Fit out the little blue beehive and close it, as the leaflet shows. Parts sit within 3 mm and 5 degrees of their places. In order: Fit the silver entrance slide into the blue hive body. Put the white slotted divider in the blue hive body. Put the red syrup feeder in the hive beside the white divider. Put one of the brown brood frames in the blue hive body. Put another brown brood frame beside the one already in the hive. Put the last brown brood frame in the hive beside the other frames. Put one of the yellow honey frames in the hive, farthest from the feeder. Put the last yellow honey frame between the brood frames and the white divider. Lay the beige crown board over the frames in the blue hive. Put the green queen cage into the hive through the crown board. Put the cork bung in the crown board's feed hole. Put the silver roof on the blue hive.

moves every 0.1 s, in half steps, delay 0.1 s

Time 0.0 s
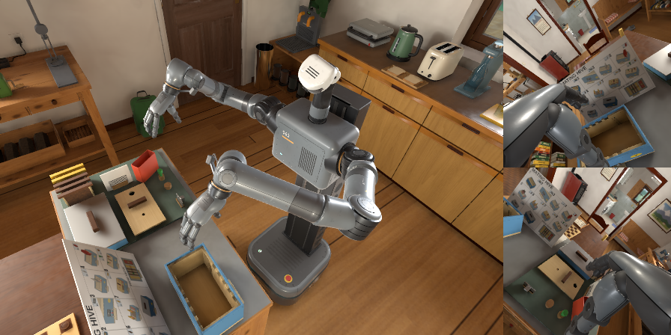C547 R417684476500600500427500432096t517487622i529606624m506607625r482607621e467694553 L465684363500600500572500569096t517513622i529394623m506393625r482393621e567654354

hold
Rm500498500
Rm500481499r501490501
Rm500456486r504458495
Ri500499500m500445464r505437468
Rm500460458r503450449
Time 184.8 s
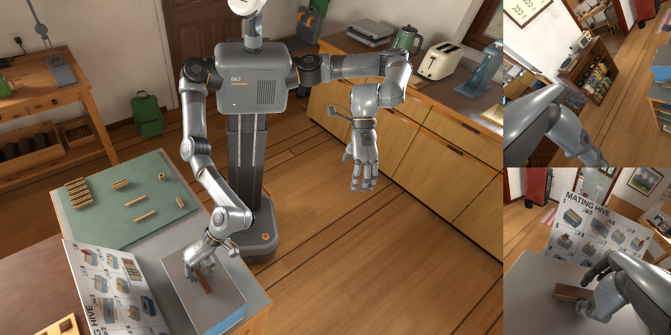C547 R463722346506598482404500470019t517521624i526570625m506544567r487538561e450685445 L576659398500600500490500599096t517513622i529394623m506393625r482393621e623621495

R496452534t500487500i501514500m500500506
R494448558501498502500t500492500m500500505r500501503
R491450573
R490452581e467536533
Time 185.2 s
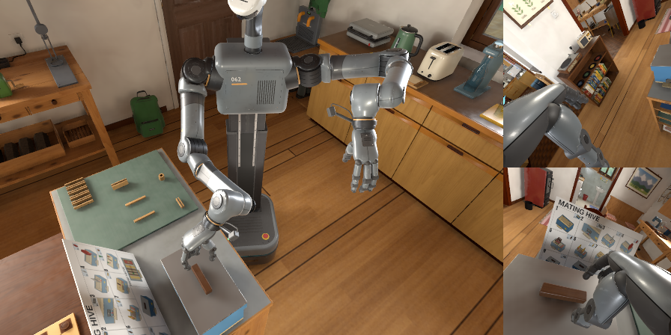C547 R462711357506598482405500470038t517509624i527583625m506544574r487540566e445691450 L576659397500600501490500599096t517513622i529394623m506393625r482393621e623621495

R490456579e476532531
R494464561e513532533
R496476541e543528532
R499490521e533516520
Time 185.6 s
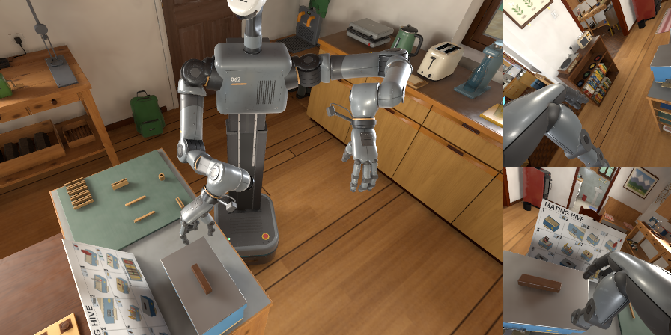C547 R460703370506598482405500470038t517509624i527583625m506544575r487540566e446698458 L576659398500600500490500599096t517513622i529394623m506393625r482393621e623621495

hold
hold
hold
hold
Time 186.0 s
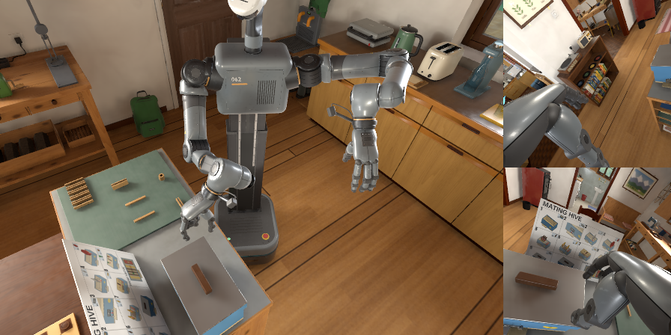C547 R460703371505598483405500470038t517508624i527583625m506544575r487540566e448699458 L576659397500600500490500599096t517513622i529394623m506393625r482393621e623621495

hold
hold
hold
hold
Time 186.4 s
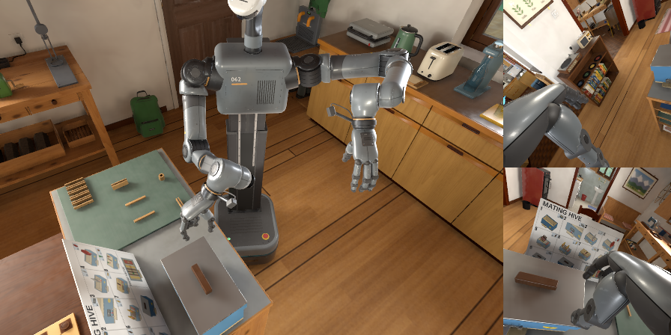C547 R460702371505598483405500470038t517508624i527583625m506544575r487540566e448699458 L576659398500600500490500599096t517513622i529394623m506393625r482393621e623621495

hold
hold
hold
hold
hold
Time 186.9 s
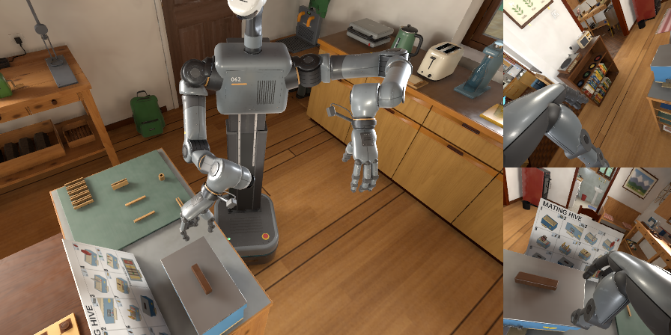C547 R460703371505598483405500470038t517508624i527583625m506544575r487540566e448699458 L576659398500600500490500599096t517513622i529394623m506393625r482393621e623621495

hold
hold
hold
hold
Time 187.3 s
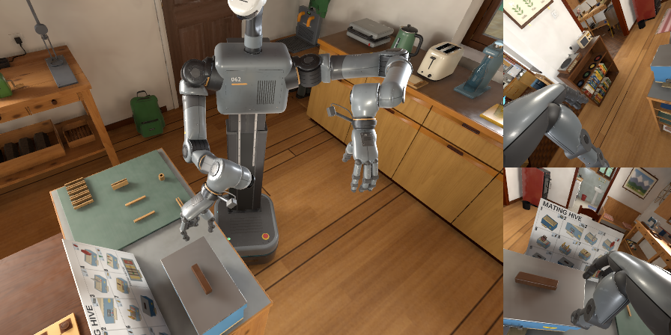C547 R460703371505598483405500470038t517508624i527583625m506544575r487540566e448699458 L576659398500600500490500599096t517513622i529394623m506393625r482393621e623621495

done
